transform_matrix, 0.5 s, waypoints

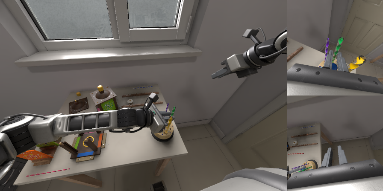R 390 -421 255, 57 -1 -82, -2 -100 0, 18. L 333 -198 112, 13 -89 -45, -99 -15 0, 15. Base. Camera 120 -21 472, 71 -18 -68, -25 -97 0
right matrix: 0.819 -0.018 0.573 0.390 -0.013 -1.000 -0.013 -0.421 0.573 0.004 -0.819 0.255; gripper: 0.018
left matrix: 0.070 -0.989 0.131 0.333 -0.440 -0.148 -0.886 -0.198 0.895 0.004 -0.446 0.112; gripper: 0.015
base: 0.000 0.000 0.000

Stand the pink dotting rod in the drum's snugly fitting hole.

left matrix: 0.112 -0.984 0.138 0.330 -0.438 -0.173 -0.882 -0.165 0.892 0.039 -0.451 0.127
